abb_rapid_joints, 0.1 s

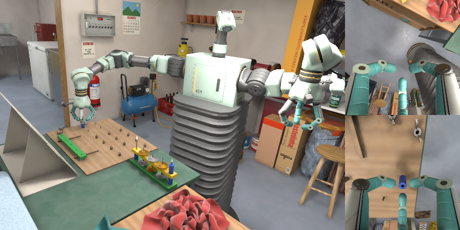R joints 91 83 -106 92 -117 90 -64, 384 -565 862, -1 0 -100, -69 -72 1, 32, tips 0 -24 132, 21 12 132, -20 12 132. L joints 149 78 -120 118 -121 140 -63, 324 420 1119, 0 1 -100, 64 -77 0, 31, tips 0 23 132, 20 -12 133, -20 -12 133. Torso joints 352. Base. Camera 1163 463 1410, -80 -49 -36, -54 84 8
T_ROB_R: MoveAbsJ [91.2,83.2,-105.6,92.0,-117.3,90.5,-64.2], vmax, fine, tool0;
T_ROB_R: g_MoveTo 31.8;
T_ROB_R: Set_thumb [0.0,-23.8,132.1];
T_ROB_R: Set_index [20.9,12.1,132.5];
T_ROB_R: Set_middle [-20.4,12.2,132.3];
T_ROB_L: MoveAbsJ [148.5,77.9,-120.1,118.1,-120.8,139.9,-63.3], vmax, fine, tool0;
T_ROB_L: g_MoveTo 30.6;
T_ROB_L: Set_thumb [0.0,23.2,132.4];
T_ROB_L: Set_index [20.3,-11.6,133.1];
T_ROB_L: Set_middle [-20.3,-11.6,133.1];
Set_torso [352.0];
Set_base [0.0,0.0,0.0];

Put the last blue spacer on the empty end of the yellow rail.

T_ROB_R: MoveAbsJ [89.4,82.7,-105.9,91.5,-116.4,87.6,-63.1], vmax, fine, tool0;
T_ROB_R: g_MoveTo 24.0;
T_ROB_R: Set_thumb [0.0,-19.3,132.1];
T_ROB_R: Set_index [16.9,10.1,132.5];
T_ROB_R: Set_middle [-16.9,9.7,132.3];
T_ROB_L: g_MoveTo 30.8;
T_ROB_L: Set_thumb [0.0,23.0,132.3];
T_ROB_L: Set_middle [-20.3,-11.6,133.2];
Set_base [0.0,0.1,0.0];
